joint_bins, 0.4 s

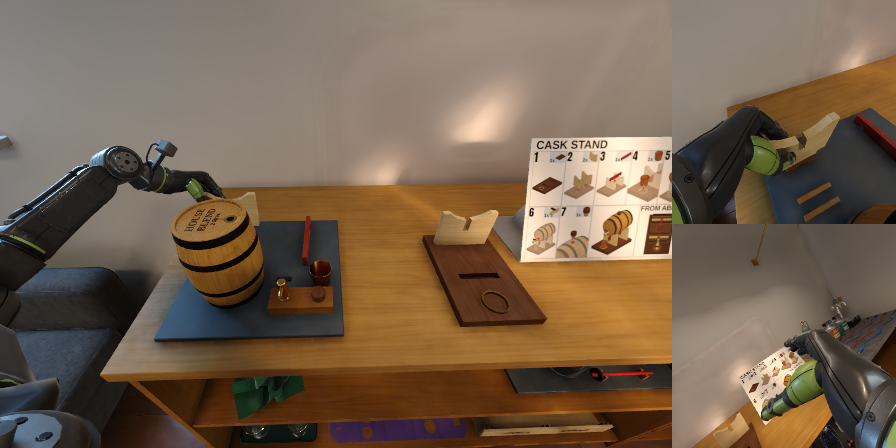R joints 12 42 82 121 88 -89 47, 283 -498 343, 78 60 -16, 61 -68 42, 96, tips 15 -12 123, 21 106 124, 4 106 125, -13 107 122, -28 104 102. L joints 47 74 -32 75 97 -60 16, 537 487 106, 13 -51 -85, -97 -26 0, 9, tips 16 -32 124, 20 -56 126, 4 -55 125, -12 -53 122, -28 -51 109. Torso joints 346. Base. Head 18 38. Camera 102 28 487, 74 25 -62, 32 -95 0

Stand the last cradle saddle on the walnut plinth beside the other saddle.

128 128 128 128 128 128 128 255 128 128 128 128 128 128 128 128 128 128 128 128 128 128 128 132 128 129 128 126 124 130 0 128 128 128 128 129 128 128 128 128 128 128 128 128 128 128 128 128 128 128 128 128
